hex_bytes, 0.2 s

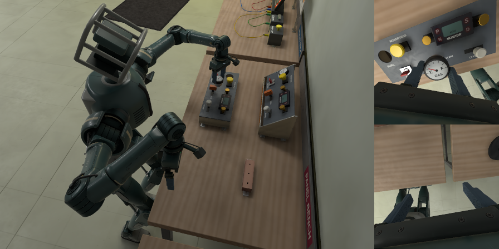R -38 783 523, 1 100 0, -15 0 -99, 110. L 167 947 1202, -1 100 0, -71 -1 -70, 53. Base. Camera 1107, 0 73 68, 100 0 0

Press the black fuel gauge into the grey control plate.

8008008008008008000007545C08108017EC8199C1800800800
